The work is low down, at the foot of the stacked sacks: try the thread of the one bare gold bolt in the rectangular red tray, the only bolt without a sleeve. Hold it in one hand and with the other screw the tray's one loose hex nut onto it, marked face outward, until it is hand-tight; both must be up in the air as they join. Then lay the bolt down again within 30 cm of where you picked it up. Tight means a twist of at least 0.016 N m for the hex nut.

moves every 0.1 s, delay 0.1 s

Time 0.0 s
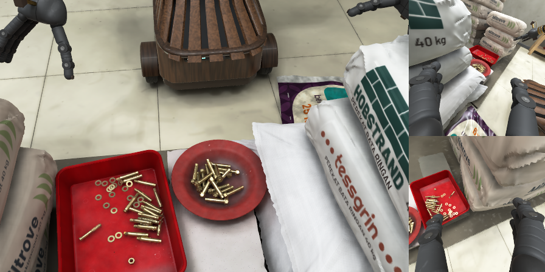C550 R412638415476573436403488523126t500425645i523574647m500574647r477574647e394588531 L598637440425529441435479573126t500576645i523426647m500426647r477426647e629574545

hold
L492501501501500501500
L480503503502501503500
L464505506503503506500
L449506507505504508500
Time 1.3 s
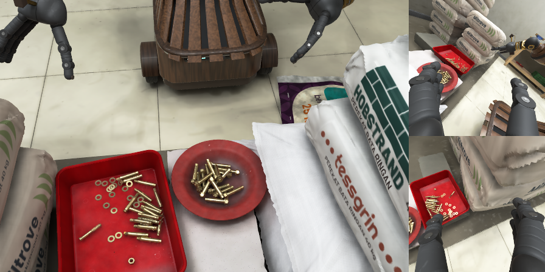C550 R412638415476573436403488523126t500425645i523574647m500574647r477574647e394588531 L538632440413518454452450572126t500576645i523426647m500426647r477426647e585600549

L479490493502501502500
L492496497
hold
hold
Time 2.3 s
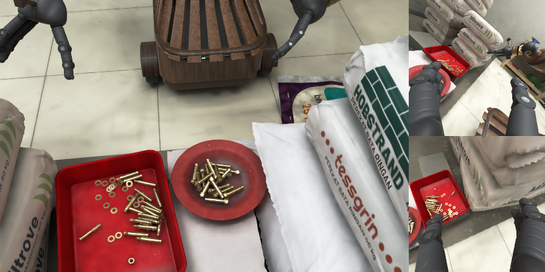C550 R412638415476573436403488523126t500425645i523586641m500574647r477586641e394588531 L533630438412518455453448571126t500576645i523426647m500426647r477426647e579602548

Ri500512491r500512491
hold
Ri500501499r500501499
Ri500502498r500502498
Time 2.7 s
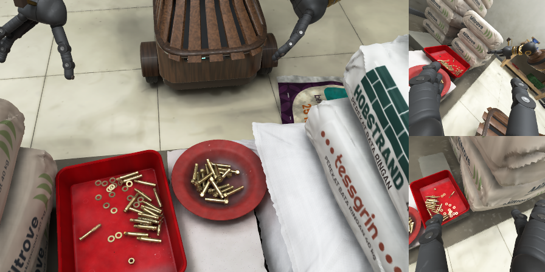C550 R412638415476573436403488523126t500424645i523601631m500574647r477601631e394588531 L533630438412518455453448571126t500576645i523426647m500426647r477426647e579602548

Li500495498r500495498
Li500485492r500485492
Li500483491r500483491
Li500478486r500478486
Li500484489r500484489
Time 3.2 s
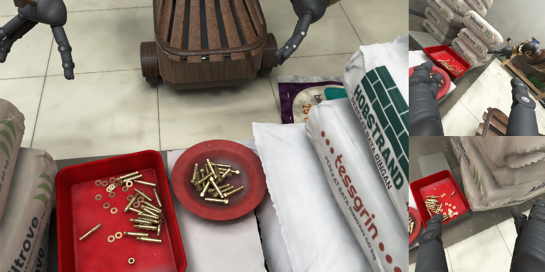C550 R412638415476573436403488523126t500424645i523601631m500574647r477601631e394588531 L533630438412518455453448571126t500576645i523408637m500426647r477408637e579602548

hold
Li500495496r500495496
hold
R503499502500500501500t500505500i500502498m500495500r500502498 L498498499t500495500m500505500
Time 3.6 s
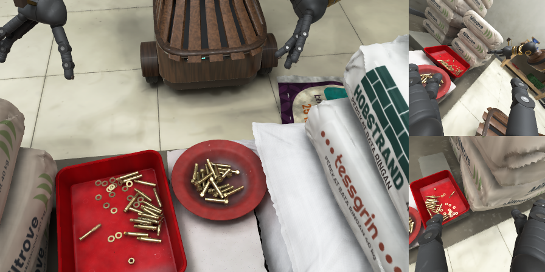C550 R412638415476573436403488523126t500424645i523601631m500574647r477601631e394588531 L533630438412518455453448571126t500576645i523397629m500426647r477397629e579602548

R513497507502501504500t500512500m500488500 L489492494502501500500t500488500m500512500
R523495511505501508500m500489500 L481486488503502501500t500488500m500512500
R528491509508497511500t500510499i500502498m500490499r500502498 L477481483503502501500t500490499m500511499
R528488505511492514500t500508499m500490499 L475479480504503501500t500492500m500511500
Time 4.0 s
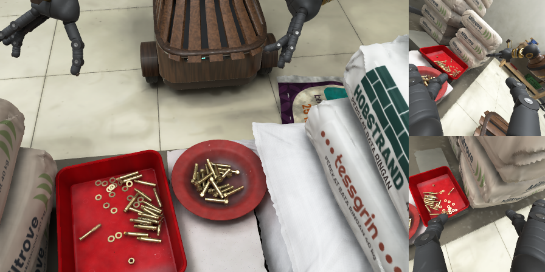C550 R420636419469574441405476520107t500436645i523600631m500561647r477600631e415598535 L526625433411518458455445570106t500563645i523397629m500440647r477397629e571605543

R526487500513489516500t500507500m500489500 L474476477504504501500t500494500m500512500
R523486491515482518500t500506500m500488500 L475472470505506499500t500494500m500512500
R520485482517474518500t500506500m500487497 L476468462506509497500t500494499m500512497
R516485476518470518500t500507500m500488493 L480467454506511495500t500493499m500512492
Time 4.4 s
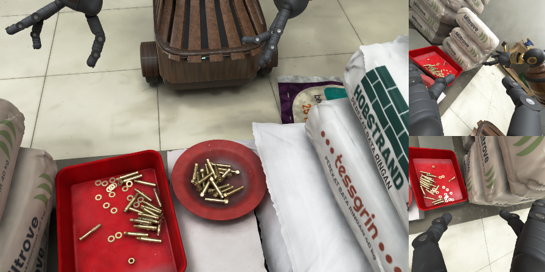C550 R430629415464578449413452488085t500443645i523600631m500546646r477600631e442606527 L515613421408522468461440570085t500556645i523397629m500454646r477397629e558609524

R513484472517468518500t500508499m500487486 L485468450505512492500t500492500m500513486
R512484470516467517500t500509500m500488487 L492470448505512490500t500491500m500512487
R510485469515467516500t500509497m500489491 L495472447506511490500t500490496m500510491
R508484468515467516500t500510493m500490496 L497473446506509489500t500490493m500510497
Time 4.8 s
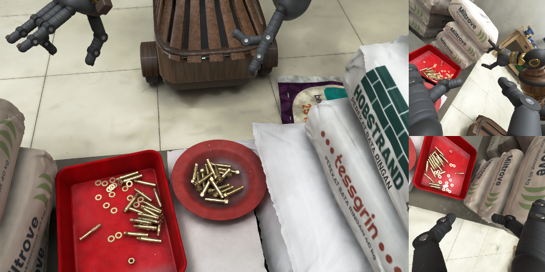C550 R435623402467581452446442439060t500452645i523600631m500530632r477600631e447609509 L510600398408536487466438571060t500547645i523397629m500470631r477397629e554604488

R507483467515467517500t500510490m500490499 L498472445505507488500t500491490m500507499
R506483465514466517500t500511487m500495500 L497470445505504488500t500487487m500505500
R505482464514466516500t500511489m500495500 L494469447505503488500t500489490m500505500
R504482464515467515500t500509493 L490468451505502487500t500491493m500505500
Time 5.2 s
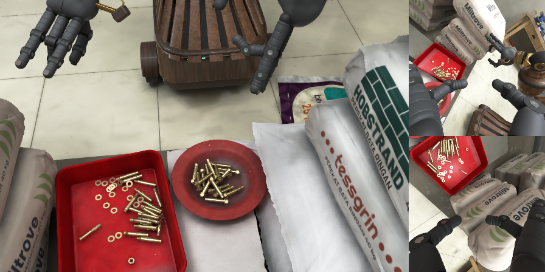C550 R438616387471584454499452412037t500467631i523600631m500522631r477600631e447608488 L508588375415552498461439569037t500532631i523397629m500478631r477397629e554586457

R504483464515469515500t500507497m500497500 L487468454505500486500t500494498
R503484466514472513500t500506500 L485468461504499485500t500495500m500502500
R503485469513475511500t500508501 L484470469504499484500t500492501
R503485471512477510500t500505500i500502498m500495498r500502498 L483471473503499483500t500495499i500501501m500504498r500501501
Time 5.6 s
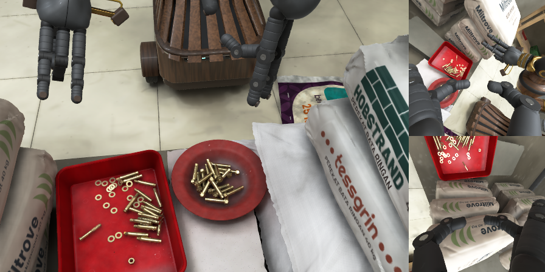C550 R439609372472588461544476414027t500475629i523600631m500519631r477600631e448602468 L502575358428569503448443564027t500525629i523397629m500481631r477397629e549560438

R504486474512480508500t500501500m500499500 L484473478502499483500t500499500i500501500m500499500r500501500
R504487477511483507500t500501499m500498499 L486475484501499483500t500499499m500503499
R503491485507488505500t500507497i500501499m500491495r500501499 L491483492501499487500t500494497i500502502m500510495r500502502
Rt500503501i500504496m500502501r500504496 L496492497t500499500i500497497m500499500r500497497
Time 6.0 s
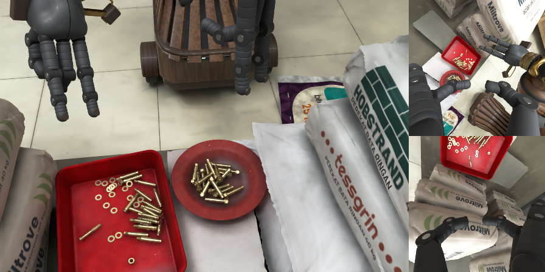C550 R441604363472590468566495425019t500478628i523599632m500515629r477599632e450594455 L496566351446584505436455562020t500522628i523401633m500485629r477401633e544535430

Rt500501501i500504496r500504496 Lt500499501i500497497m500496502r500497497
R500500500i500504496r500504496 Li500496496r500496496
hold
R500501500 L500501501i500496496r500496496
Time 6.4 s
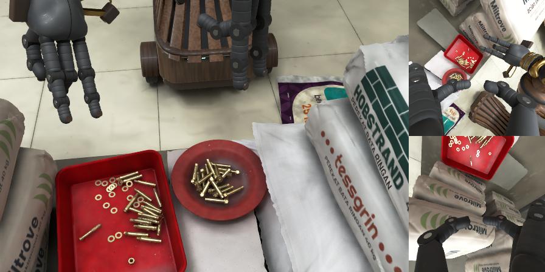C550 R441604363472590468567495426021t500479629i523599632m500518631r477599632e450594455 L496566351447585505435456562022t500521629i523401633m500482631r477401633e543534430

R500503500e499504500 L501503501e500506500
R500507501e499508500 L500507500e500508500
R500510500e499511500 L500511500e500511500
R500513500e500514499 L500513500i500496496r500496496e500514500
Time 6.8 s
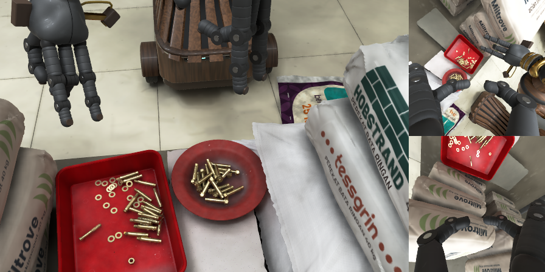C550 R441607363472590468567495426021t500479629i523599633m500519631r477599633e450597455 L496569351447585505435456562022t500521629i523402633m500481631r477402633e543537430

R500516500e500517499 L500516500e500518500
R500520500e499520500 L500520500e500521500
R500522500e499521501 L500523500e500522500
R500525501e499522502 L500525500i500496496r500496496e500524501
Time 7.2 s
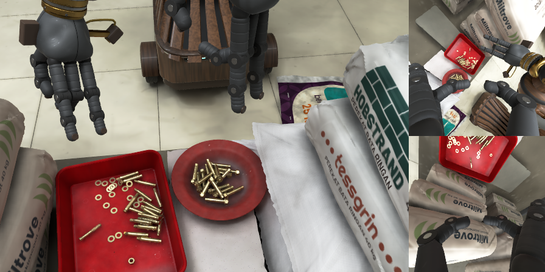C550 R441616363472590468567495426021t500479629i523599633m500519631r477599633e450606455 L496578351447585505435456562022t500521629i523402633m500481631r477402633e543546430

R500524500e499522501 L500524500e500523500
R500523500e500522501 L500523500e500523500
R500521500e500521500 L500521500i500493494r500493494e500522500
R500520501e500521500 L500520501e500522500
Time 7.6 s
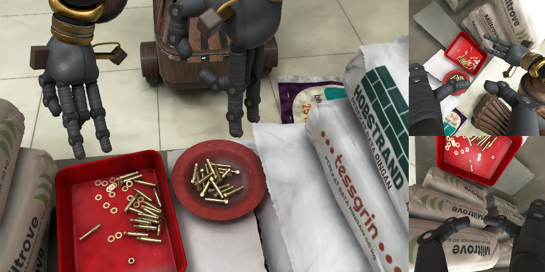C550 R441626363472590468567495426021t500479629i523599633m500519631r477599633e450616456 L496588351447585505435456562022t500521629i523401633m500481631r477401633e543556431

R500520500e500521500 L500519500i500496496r500496496e500521500
R500520500e500521500 L500520500i500499499r500499499e500521500
R500521500e500521500 L500521500e500522500
R500521500e500521500 L500522500i500497497r500497497e500522500
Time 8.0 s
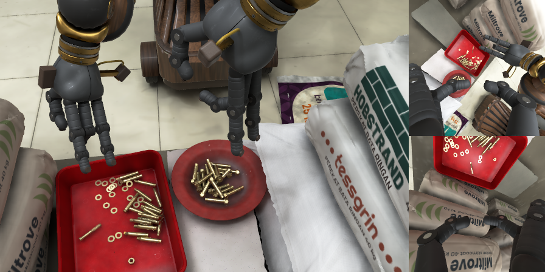C550 R441634363472590468567495426021t500479629i523599633m500519631r477599633e450623456 L496596351447585505435456562022t500521629i523399631m500481631r477399631e543563431

R500520500e500521500 L500520500i500497497r500497497e500521500
R500520501e500521500 L500520500e500522500
R500520501e500521500 L500520500e500522500
R500522500e500521500 L500521500e500522500
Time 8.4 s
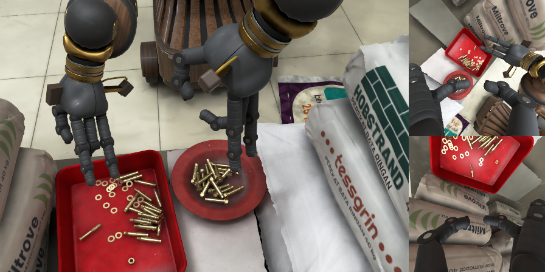C550 R441645363472590468567495426021t500479629i523599633m500519631r477599633e450634456 L496607351447585505435456562022t500521629i523399631m500481631r477399631e543575431

R500521500e500521500 L500520500e500521500
R500521500e500521500 L500521501e500522500
R500520500e500520500 L500521501e500522500
R500519500e500520500 L500520500e500521500
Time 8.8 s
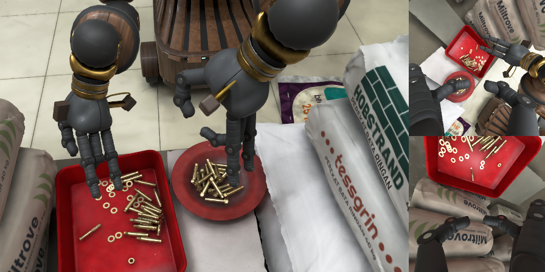C550 R441654363472590468567495426021t500479629i523599633m500519631r477599633e450643456 L496616351447585505435456562022t500521629i523399631m500481631r477399631e543584431

R500519500e500520499 L500518500e500520500
R500520500e500521500 L500520500e500521500
R500520500e500521500 L500520500e500521500
R500521500e499521500 L500521500e500521500
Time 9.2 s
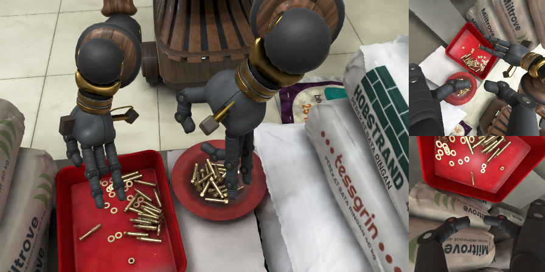C550 R441663363472590468567495426021t500479629i523599633m500519631r477599633e450653456 L496625351447585505435456562022t500521629i523399631m500481631r477399631e543593431

R500521500e499521500 L500521500e500521500
R500521501e500521500 L500521500e500522500
R500521501e500521500 L500521500e500522500
R500520500e500521500 L500520500e500521500
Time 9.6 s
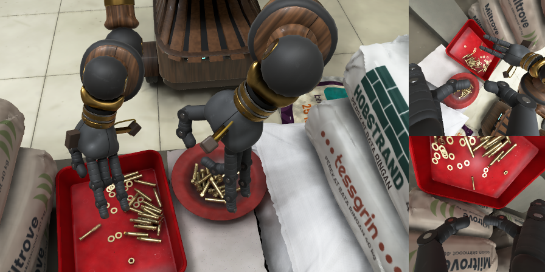C550 R441673363472590468567495426021t500479629i523599633m500519631r477599633e450662456 L496634351447585505435456562022t500521629i523399631m500481631r477399631e543602431

R500520500e500520499 L500520500e500521500
R500520500e500520500 L500520500e500521500
R500519500e500520500 L500519500e500521500
R500520500e500521500 L500520500e500521500
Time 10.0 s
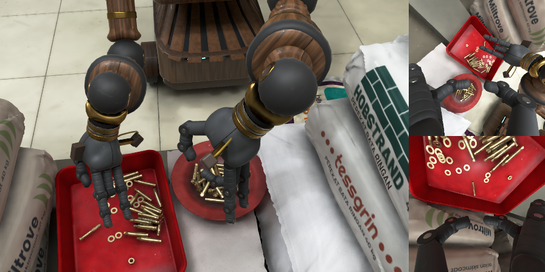C550 R441682363472590468567495426021t500479629i523599633m500519631r477599633e450671456 L496643351447585505435456562022t500521629i523399631m500481631r477399631e543611431

R500521500e500521500 L500521500e500522500
R500521500e500521500 L500521500e500522500
R500521500e500521500 L500521500e500522500
R500519500e500521499 L500519500e500521500
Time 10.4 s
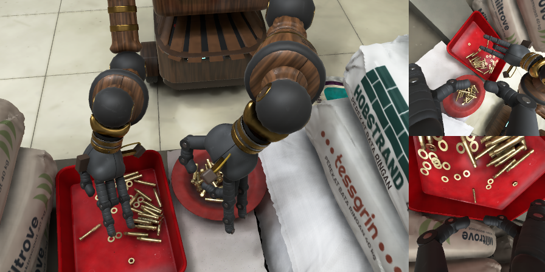C550 R441691363472590468567495426021t500479629i523599633m500519631r477599633e450680456 L496653351447585505435456562022t500521629i523399631m500481631r477399631e543621431

R500517500e500520498 L500517500e500520500
R500513500e500517498 L500513500e500517500
R500509500e500512499 L500509500e500512500
R500506500e500507500 L500506500e500507500
